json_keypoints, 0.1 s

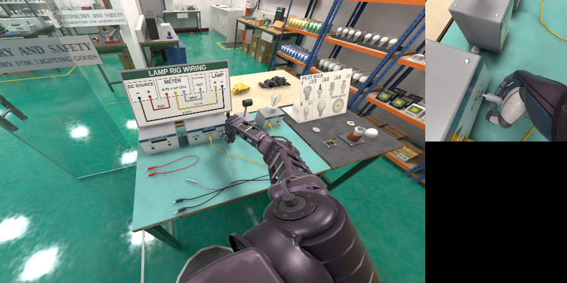R 562 -433 838, 61 35 -71, -29 -73 -61, 8, tips 15 24 90, 15 53 92, 6 37 56, -9 35 50, -18 34 45. Base. Camera 116 -49 1440, 56 -39 -74, -57 -82 0
{"arm": {"points": [488.7, -474.8, 923.5, 566.5, -423.0, 847.0, 558.3, -443.5, 829.8], "thumb": [14.7, 24.5, 89.9], "index": [15.3, 53.2, 91.7], "middle": [5.7, 36.9, 56.4], "ring": [-8.8, 34.6, 49.7], "little": [-18.3, 33.6, 45.4]}, "base": [0.0, 0.0, 0.000]}

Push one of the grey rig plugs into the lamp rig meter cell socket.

{"arm": {"points": [482.2, -472.8, 922.6, 561.2, -422.3, 846.5, 553.0, -442.8, 829.5], "thumb": [14.8, 24.7, 89.8], "index": [15.2, 53.3, 91.7], "middle": [5.7, 36.9, 60.8], "ring": [-8.4, 33.7, 52.2], "little": [-17.4, 32.3, 47.7]}, "base": [-0.2, -0.1, 0.000]}
